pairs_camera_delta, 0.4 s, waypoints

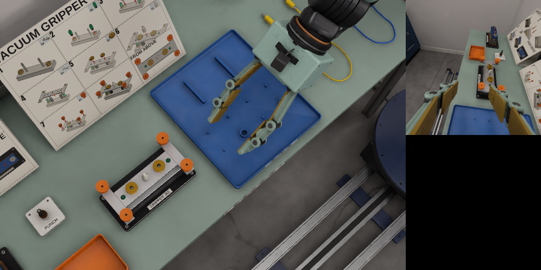R 63 -13 1152, -53 68 50, -66 -71 27, 80. Base. Camera 1301, 0 -36 -93

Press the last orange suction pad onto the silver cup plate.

done
